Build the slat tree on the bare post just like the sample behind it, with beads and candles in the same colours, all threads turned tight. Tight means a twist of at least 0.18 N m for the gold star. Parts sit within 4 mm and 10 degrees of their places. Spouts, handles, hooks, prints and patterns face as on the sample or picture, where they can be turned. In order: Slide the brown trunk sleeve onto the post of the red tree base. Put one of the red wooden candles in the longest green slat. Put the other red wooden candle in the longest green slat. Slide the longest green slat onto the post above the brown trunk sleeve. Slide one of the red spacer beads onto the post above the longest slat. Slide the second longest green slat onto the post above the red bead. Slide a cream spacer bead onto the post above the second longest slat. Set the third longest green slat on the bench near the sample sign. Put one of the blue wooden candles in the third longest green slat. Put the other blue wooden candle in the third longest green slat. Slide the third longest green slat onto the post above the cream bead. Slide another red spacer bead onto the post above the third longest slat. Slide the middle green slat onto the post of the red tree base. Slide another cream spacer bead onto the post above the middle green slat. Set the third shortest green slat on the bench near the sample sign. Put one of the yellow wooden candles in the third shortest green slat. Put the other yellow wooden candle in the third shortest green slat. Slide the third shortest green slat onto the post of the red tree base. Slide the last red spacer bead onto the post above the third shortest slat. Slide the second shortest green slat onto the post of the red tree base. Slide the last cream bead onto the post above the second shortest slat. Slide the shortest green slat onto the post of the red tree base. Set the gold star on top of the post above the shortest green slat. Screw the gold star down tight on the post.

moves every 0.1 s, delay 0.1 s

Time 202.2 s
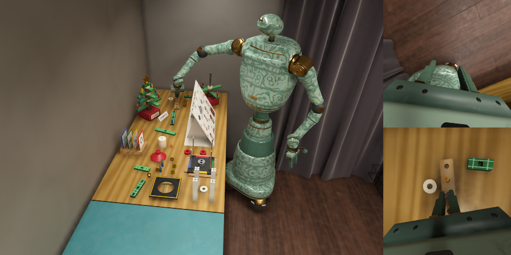C535 R467784778492590543598500518010e520685775 L688853634517598490430505429054e708732642

R485484490500489500500
R484491489500485500500
R484494490500482500500
R486496491500481501500
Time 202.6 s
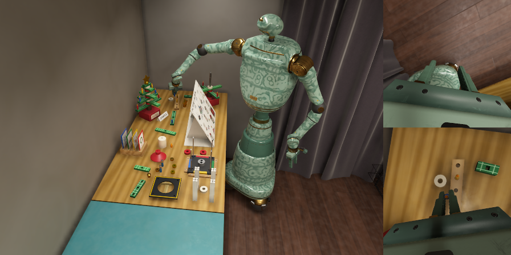C535 R460779774484590541592499538010e519683776 L688853634517598490430505429054e708732642

R488497491500481501500
R489498491500481500500
R489497491500482500500
R489498492500482501500
